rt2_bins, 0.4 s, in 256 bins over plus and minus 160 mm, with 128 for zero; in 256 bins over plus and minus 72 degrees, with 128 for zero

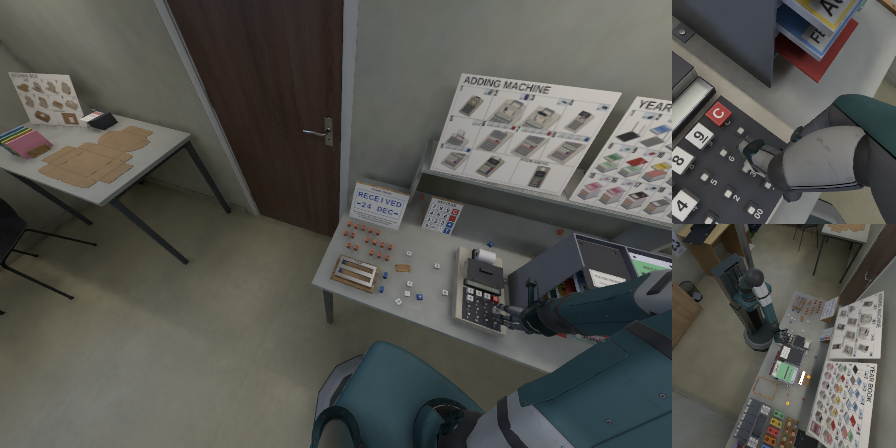R 463 -75 87, 0 55 -84, 28 -80 -52, 0, tips 54 49 115, 20 48 121, 5 37 105. Base. Camera -2 219 851, 46 36 -81, 62 -79 0

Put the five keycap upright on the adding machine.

0 138 157 111 130 122 123 255 128 128 128 128 128 128 128 128 128 128 128 128
